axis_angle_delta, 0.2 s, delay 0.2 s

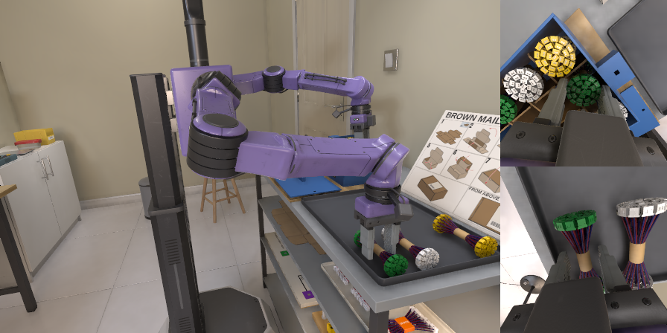R 362 -507 31, 0 0 -100, 100 -2 0, 44. L 604 -62 138, 3 -11 -99, -78 -62 4, 48. Base. Camera -6 -997 407, 18 94 -29, 97 -21 -7

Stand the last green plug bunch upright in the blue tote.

right position: 0.0 0.1 0.0; gripper: 0.8
left position: 0.0 0.0 0.0; gripper: 6.3
base: 0.0 0.0 0.0
